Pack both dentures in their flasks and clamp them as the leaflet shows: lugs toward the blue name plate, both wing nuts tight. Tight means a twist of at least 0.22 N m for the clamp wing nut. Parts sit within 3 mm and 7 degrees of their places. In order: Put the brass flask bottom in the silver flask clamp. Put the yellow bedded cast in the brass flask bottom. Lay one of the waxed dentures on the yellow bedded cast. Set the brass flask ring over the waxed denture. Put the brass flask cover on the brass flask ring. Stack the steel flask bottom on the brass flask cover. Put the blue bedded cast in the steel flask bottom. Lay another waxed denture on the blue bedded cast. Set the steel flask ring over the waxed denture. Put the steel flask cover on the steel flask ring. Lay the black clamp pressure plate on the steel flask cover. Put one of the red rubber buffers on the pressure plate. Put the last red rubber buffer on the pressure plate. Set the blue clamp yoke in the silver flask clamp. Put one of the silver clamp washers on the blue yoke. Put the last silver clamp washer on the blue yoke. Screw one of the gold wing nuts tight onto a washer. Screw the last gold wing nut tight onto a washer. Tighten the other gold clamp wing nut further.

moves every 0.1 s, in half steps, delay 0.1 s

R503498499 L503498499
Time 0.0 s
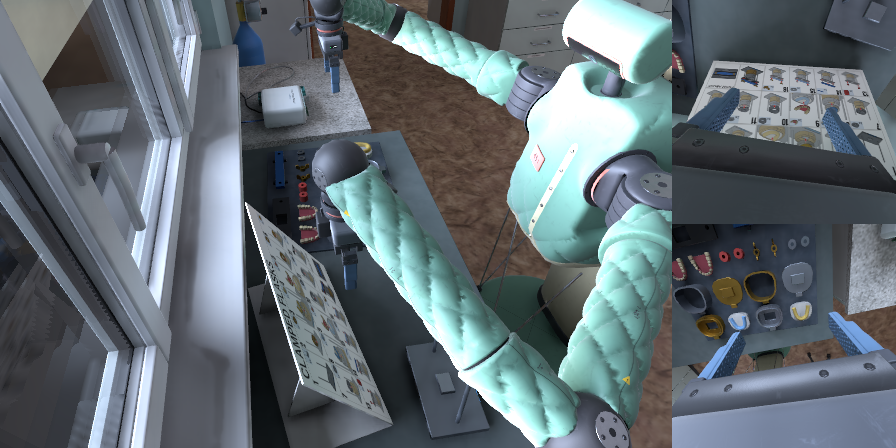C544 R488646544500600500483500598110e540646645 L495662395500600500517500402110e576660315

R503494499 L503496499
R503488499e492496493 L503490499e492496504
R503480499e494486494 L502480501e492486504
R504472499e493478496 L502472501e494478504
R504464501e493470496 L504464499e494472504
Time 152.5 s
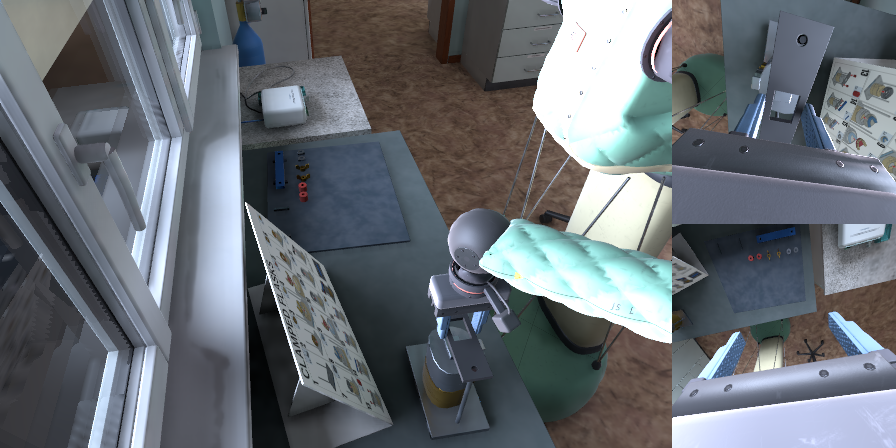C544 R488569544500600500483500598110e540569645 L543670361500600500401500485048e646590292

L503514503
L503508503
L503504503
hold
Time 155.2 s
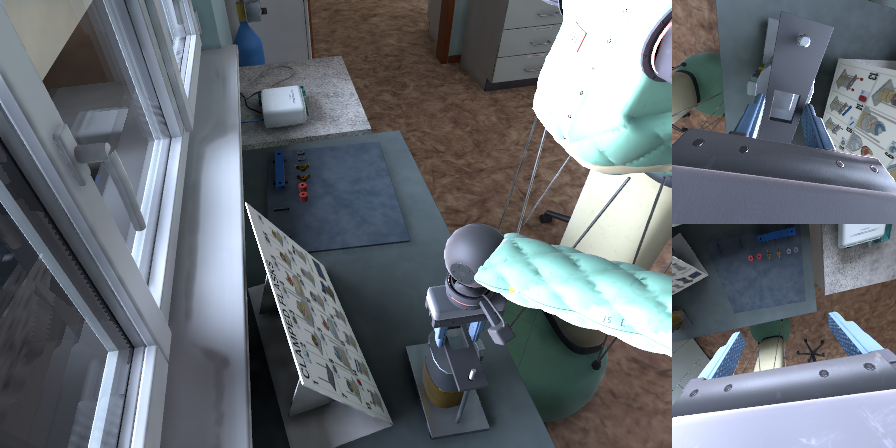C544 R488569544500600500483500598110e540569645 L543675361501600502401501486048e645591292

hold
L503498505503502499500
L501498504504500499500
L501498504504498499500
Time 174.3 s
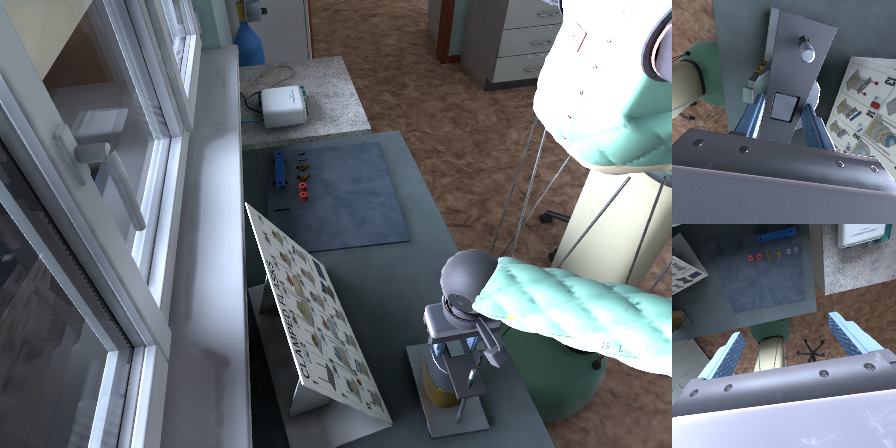C544 R488569544500600500483500598110e540569645 L543681361504599512401505485048e646593292

hold
L499496502
L499496504
L496496507
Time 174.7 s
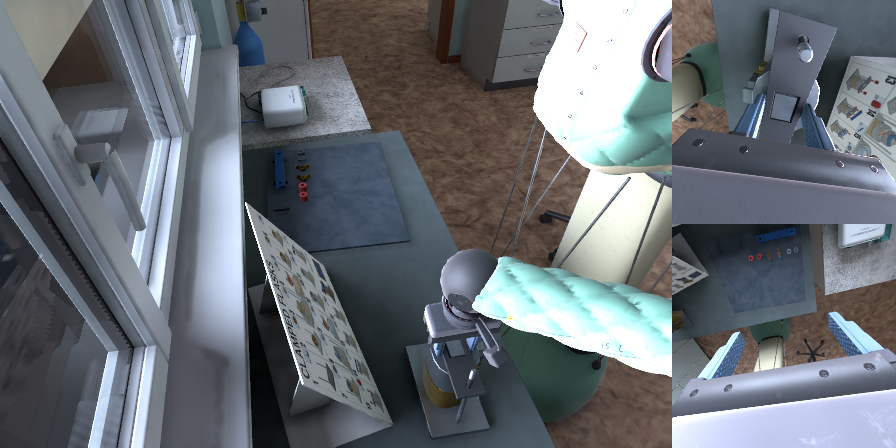C544 R488569544500600500483500598110e540569645 L543681361504599512401505486048e646593292

hold
L498496506
L501496504
hold
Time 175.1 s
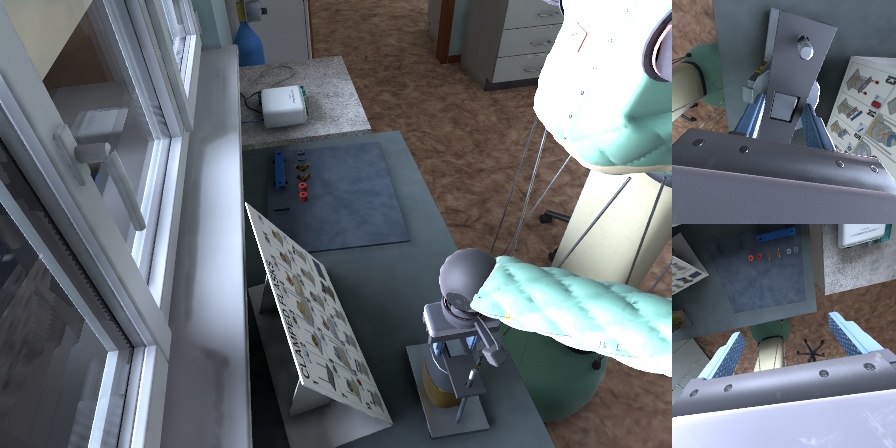C544 R488569544500600500483500598110e540569645 L543681361504599511401506486048e645593292

L501494503502500501500
L503492503500494500500
L504490501500490500500
L504490501500492500500
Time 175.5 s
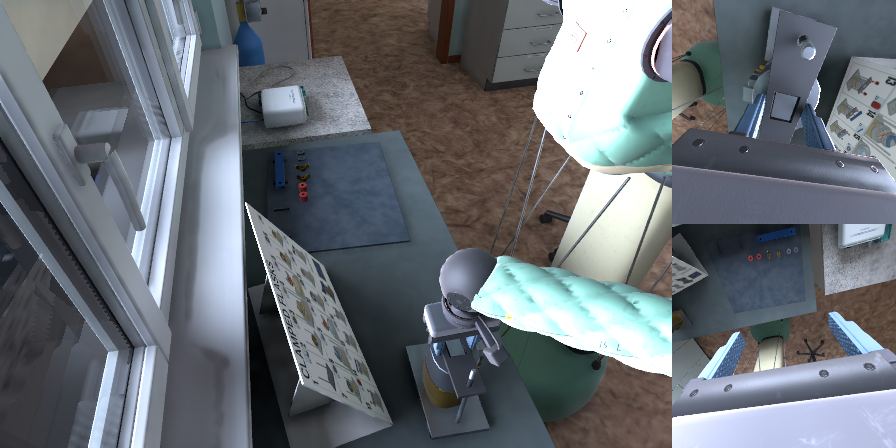C544 R488569544500600500483500598110e540569645 L543681361504599511401506484048e646593292

L504492501500496500500
L504496501500506500500
L504498501499516502500
L504500501499516502500
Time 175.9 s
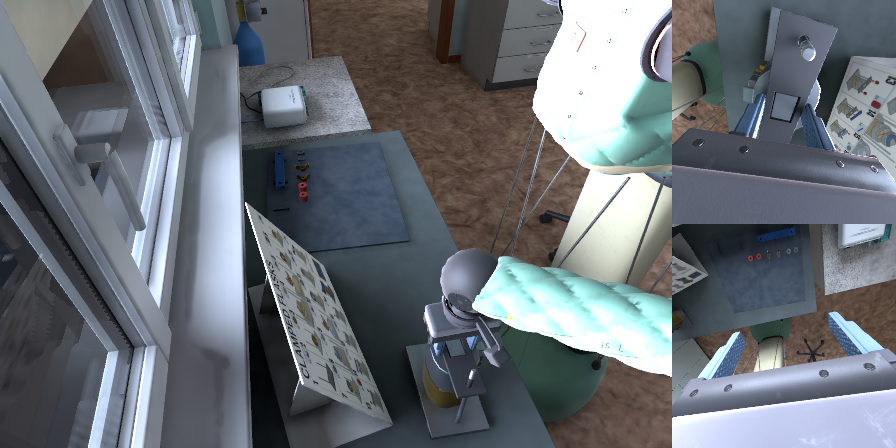C544 R488569544500600500483500598110e540569645 L543681361503599512401505487048e646593292

L503500503500510500500
L503500503501500498500
L503498503499490496500
L503498503499482496500
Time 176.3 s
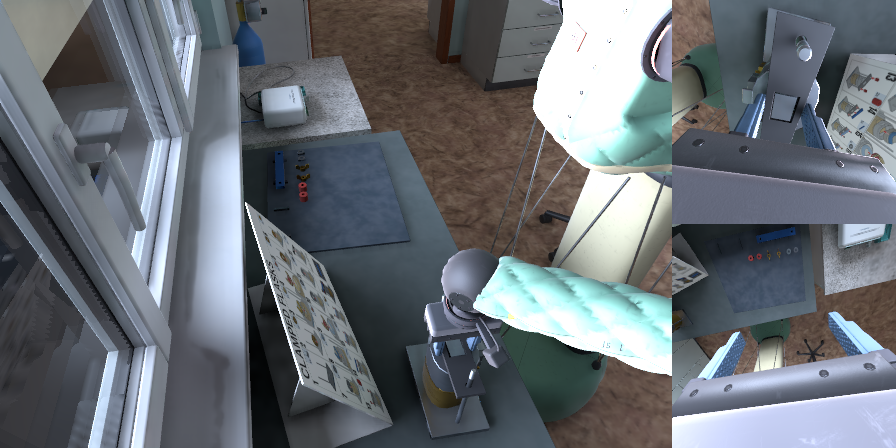C544 R488569544500600500483500598110e540569645 L543681361503599511401504486048e646593292

L502498501499484496500
L502498501501490498500
L502498501501500498500
L502498501502512501500
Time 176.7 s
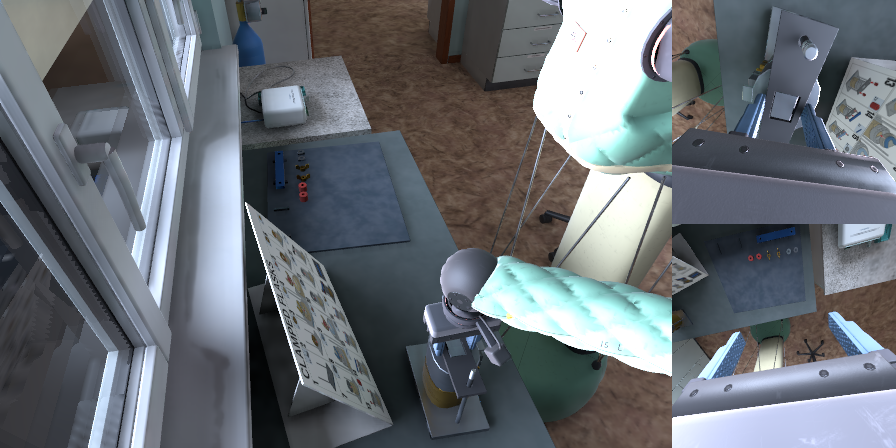C544 R488569544500600500483500598110e540569645 L543681361503599511402505483048e646593292

L502498501502520501500
L503498503
L503496505
L504496508500508500500
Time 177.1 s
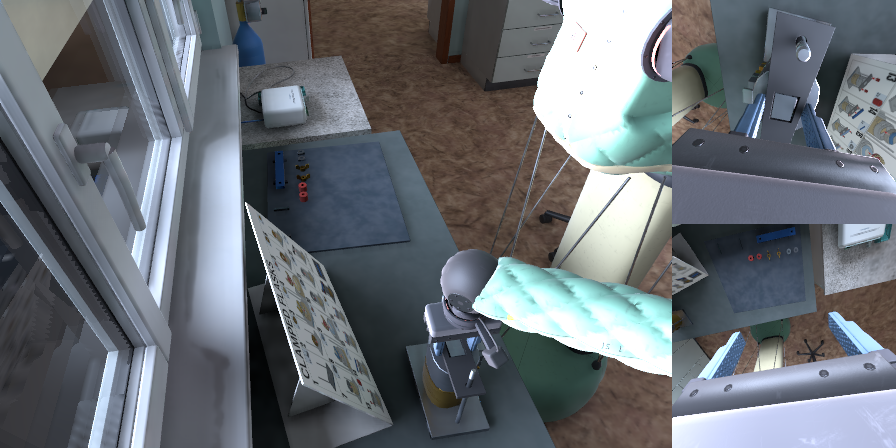C544 R488569544500600500483500598110e540569645 L543681361503599512401505488048e646593292

L503496509
L507496511
L507494511
L508494509501502498500
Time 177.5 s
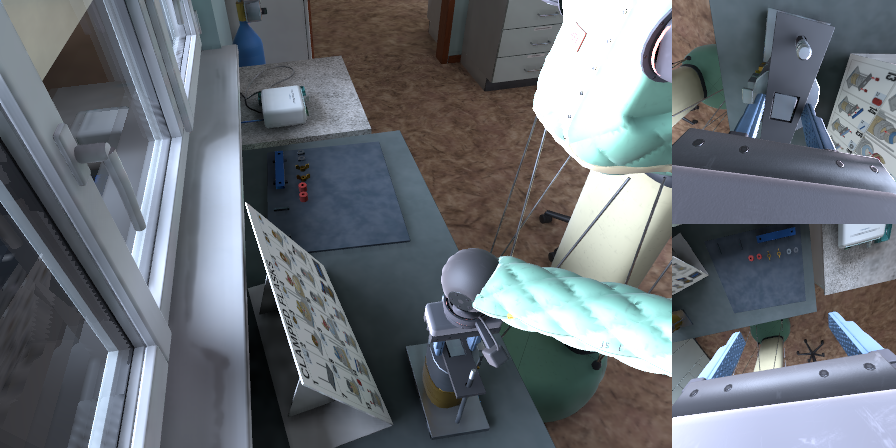C544 R488569544500600500483500598110e540569645 L543681361503599511401504488048e646593292

L504496506501496498500
L503496503500494500500
L501498503499494502500
L500496500
